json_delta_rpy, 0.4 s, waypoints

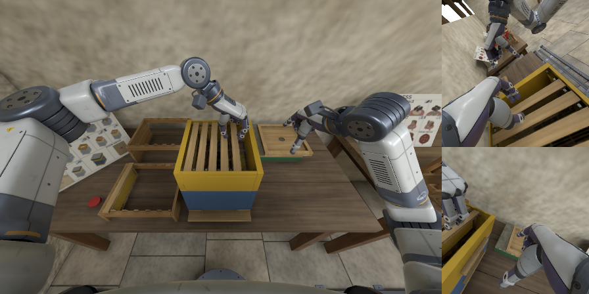R 498 -227 358, 16 25 -95, 99 -6 15, 71, tips 15 -12 123, 15 103 124, 6 43 74, -10 40 66, -22 39 60. L 507 -41 355, -1 -2 -100, -1 100 -2, 30, tips 14 -22 125, 24 -68 126, 6 -67 125, -10 -43 56, -22 -41 51. Base. Head 0 46. Camera 131 0 684, 70 0 -72, 0 -100 0

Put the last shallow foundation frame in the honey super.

{"right": {"position": {"x": -0.2, "y": 0.3, "z": 0.2}, "thumb": {"thumb_x": 0.1, "thumb_y": 0.0, "thumb_z": 0.0}, "index": {"index_x": -0.2, "index_y": 2.1, "index_z": -0.3}, "middle": {"middle_x": 0.0, "middle_y": 0.1, "middle_z": 0.0}, "ring": {"ring_x": 0.0, "ring_y": 0.0, "ring_z": 0.1}, "little": {"little_x": 0.2, "little_y": 0.0, "little_z": 0.0}}, "left": {"position": {"x": -13.1, "y": 155.3, "z": 10.1}, "rotation": {"roll": 0.7, "pitch": -0.3, "yaw": -0.5}, "grip": 0.28, "thumb": {"thumb_x": 1.0, "thumb_y": -3.0, "thumb_z": 0.0}, "index": {"index_x": 0.0, "index_y": 0.2, "index_z": -1.0}, "middle": {"middle_x": 0.0, "middle_y": -1.0, "middle_z": 0.0}, "ring": {"ring_x": 0.1, "ring_y": 1.9, "ring_z": 8.3}, "little": {"little_x": 0.3, "little_y": 1.8, "little_z": 7.2}}, "base": {"forward": 0.0, "left": -0.1, "turn_left": 0.0}}
